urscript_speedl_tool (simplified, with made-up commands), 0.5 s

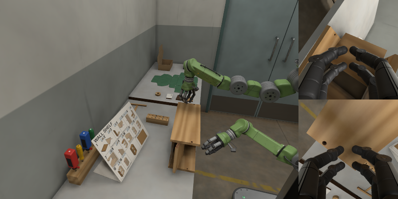R 256 643 1069, 0 100 0, -86 -1 -51, 14, tips 18 -15 147, 18 15 147, -18 15 146, -18 -15 147. L 322 779 741, -85 47 -25, -35 -85 -40, 3, tips 19 9 147, 18 -9 147, -18 -9 146, -18 10 146. Base. Camera 916, 0 51 86, 100 1 0

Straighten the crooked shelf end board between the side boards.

right: speedl(in_tool([0.000, 0.000, 0.000, 0.00, 0.00, 0.00]), a=5)
right: rq_move(226)
right: set_thumb([0.000, 0.000, 0.000])
right: set_index([0.000, 0.000, 0.000])
right: set_middle([0.000, 0.000, 0.000])
right: set_ring([0.000, 0.000, 0.000])
left: speedl(in_tool([-0.053, -0.046, -0.009, 0.00, -0.35, 0.43]), a=5)
left: rq_move(250)
left: set_thumb([0.000, 0.000, 0.000])
left: set_index([0.000, 0.000, 0.000])
left: set_middle([0.000, 0.000, 0.000])
left: set_ring([0.000, 0.000, 0.000])
set_base([0.000, 0.000, 0.000])
